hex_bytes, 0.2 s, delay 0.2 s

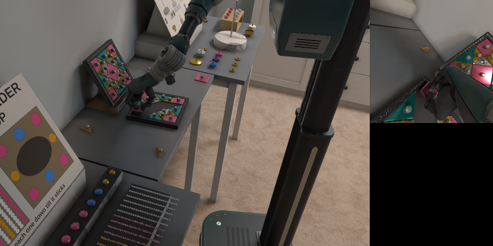R -103 808 1159, -4 100 -1, -98 -5 -17, 2, tips 18 34 106, 18 57 108, 6 45 65, -11 42 57, -22 41 53. Base. Camera 1640, 5 60 80, 100 -8 0

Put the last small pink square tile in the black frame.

80681E830800800800FFF800800800800800800800800800800800800800800800800800800
